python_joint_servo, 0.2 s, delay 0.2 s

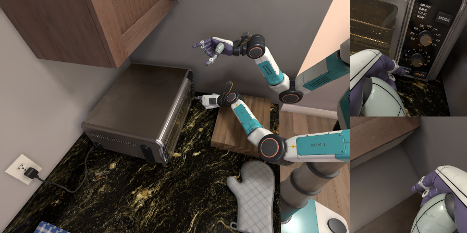R joints 23 10 -5 124 5 -62 78, 596 -151 369, 72 62 -32, 69 -69 21, 65, tips 15 -10 122, 16 103 119, 6 36 87, -9 31 79, -18 32 71. L joints 41 -5 -69 63 -16 -44 129, 583 -230 53, 33 -73 -60, -91 -41 0, 65, tips 15 10 122, 16 -103 119, 6 -36 87, -9 -31 78, -18 -32 70. Torso joints 571. Camera 422 559 792, 29 -61 -74, -94 -33 -9
right.servo_j([0.395, 0.181, -0.095, 2.157, 0.092, -1.077, 1.355])
right.gripper.move(0.065)
right.move_thumb(0.015, -0.010, 0.122)
right.move_index(0.016, 0.103, 0.119)
right.move_middle(0.006, 0.036, 0.087)
right.move_ring(-0.009, 0.031, 0.079)
right.move_little(-0.018, 0.032, 0.071)
left.servo_j([0.711, -0.083, -1.201, 1.107, -0.287, -0.760, 2.254])
left.gripper.move(0.065)
left.move_thumb(0.015, 0.010, 0.122)
left.move_index(0.016, -0.103, 0.119)
left.move_middle(0.006, -0.036, 0.087)
left.move_ring(-0.009, -0.031, 0.078)
left.move_little(-0.018, -0.032, 0.070)
torso.move(0.571)

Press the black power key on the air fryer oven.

right.move_middle(0.007, 0.036, 0.087)
right.move_ring(-0.009, 0.031, 0.078)
left.servo_j([0.787, -0.130, -1.282, 0.922, -0.278, -0.662, 2.369])
left.move_middle(0.007, -0.036, 0.087)
